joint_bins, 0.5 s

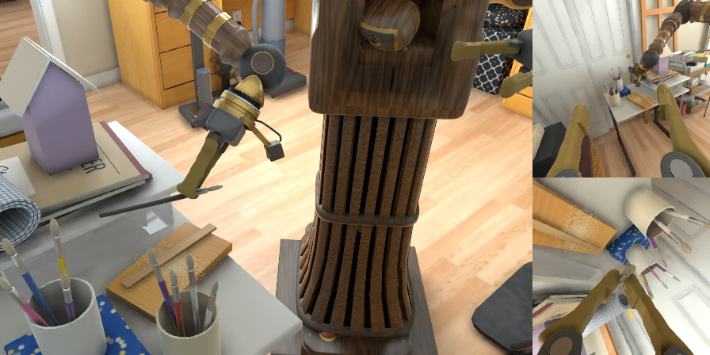R joints 118 47 44 122 48 80 1, 502 -336 891, 56 -47 -68, 79 5 61, 8. L joints 148 37 8 142 100 -51 2, 376 86 1043, 41 -91 -7, -91 -41 8, 100. Torso joints 328. Camera 1108 -173 1348, -81 -7 -58, -8 100 0

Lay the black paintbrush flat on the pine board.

118 114 94 133 97 102 67 0 128 128 128 128 128 128 128 255 128
